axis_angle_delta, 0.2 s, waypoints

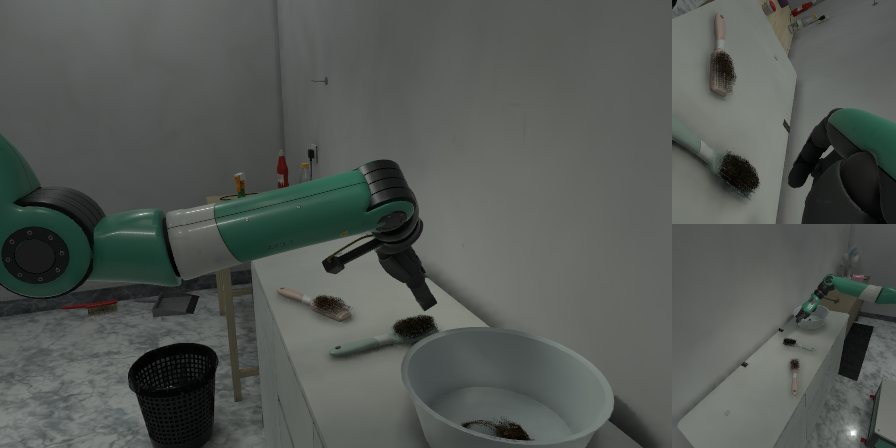R 806 99 140, 52 1 -85, 13 99 9, 27, tips 24 25 134, 25 91 135, 9 54 93. Camera 466 -586 477, 27 92 -28, 96 -29 -3

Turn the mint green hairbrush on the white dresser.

position: -0.8 4.4 -2.0; rotation: -0.39 -0.04 0.92 9.2; gripper: 2.7; thumb: 0.0 0.0 0.0; index: 0.0 0.1 0.0; middle: -0.1 0.0 0.0
